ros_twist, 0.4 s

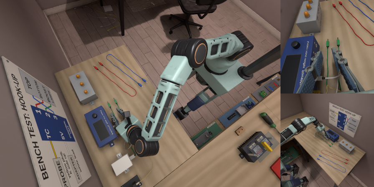R 668 -66 81, 11 -73 -67, -99 -16 2, 29. Camera 682 101 744, -26 -28 -93, -84 54 7

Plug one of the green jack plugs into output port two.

twist: {linear: {x: 0.003, y: -0.028, z: -0.036}, angular: {x: 0.00, y: -0.02, z: -0.05}}
gripper: {position: 0.029}
